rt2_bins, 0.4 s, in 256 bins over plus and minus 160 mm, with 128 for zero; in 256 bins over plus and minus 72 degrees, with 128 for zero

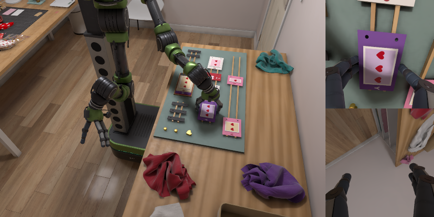R 119 -687 160, 16 -74 -65, 90 -16 41, 126, tips 0 -75 146, 12 74 147, -12 74 147. L 557 -283 28, 0 0 -100, 100 1 0, 86, tips 0 50 146, 12 -53 146, -12 -53 146. Base. Camera 574 -1153 985, -20 64 -74, 97 25 -4

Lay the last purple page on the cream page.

0 128 128 128 128 128 128 0 128 128 128 128 128 128 128 128 128 117 141 170 128 128 128 112 128 128 128 128 128 128 128 128 128 128 128 128
